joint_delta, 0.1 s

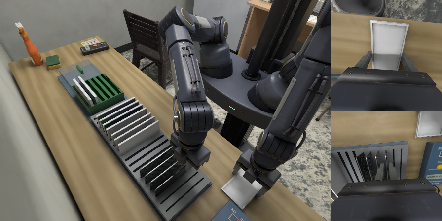R joints -22 74 33 54 -49 77 57, 531 137 890, 0 0 -100, 0 100 0, 13. L joints -14 39 -36 119 5 23 -20, 384 288 813, 0 0 -100, 1 100 0, 85. Torso joints 507. Base. Camera 777 316 1449, -45 -52 -73, -77 64 2

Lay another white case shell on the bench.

R502506497501498492500500 L501501501500501498500494 B500500500
